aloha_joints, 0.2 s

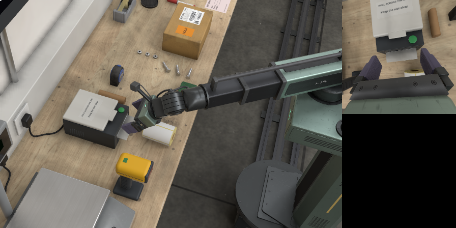R joints -37 110 104 -31 -56 46, 666 375 1023, 71 1 -71, 1 -100 0, 94. Torso joints 683. Camera 374 1249 2213, 12 -61 -78, -95 -30 10
[-0.654, 0.110, 0.104, -0.536, -0.969, 0.811, 1.00, 0.683]

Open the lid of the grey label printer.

[-0.656, 0.109, 0.103, -0.544, -0.965, 0.817, 1.00, 0.673]
